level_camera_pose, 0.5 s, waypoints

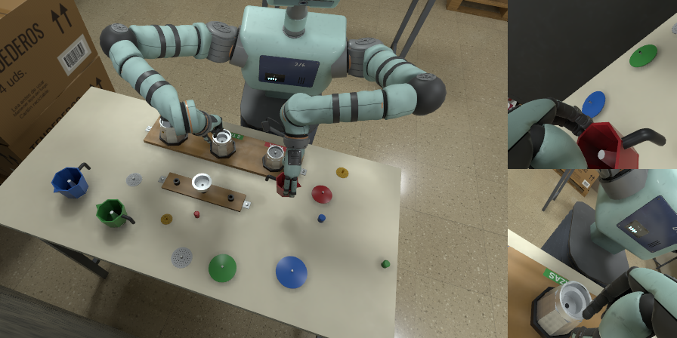R -95 704 573, -2 100 1, 61 1 80, 5, tips 13 26 104, 13 52 105, 5 37 63. L 121 708 423, 0 100 0, -3 0 100, 51, tips 13 -8 105, 19 -71 105, 4 -72 105. Base. Camera 821, 4 83 55, 100 -4 0
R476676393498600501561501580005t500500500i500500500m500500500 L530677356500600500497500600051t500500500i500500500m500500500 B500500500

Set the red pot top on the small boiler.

R459683365499600500599501513006 L526673385500600500435500576036t503460488i499528494m500517497
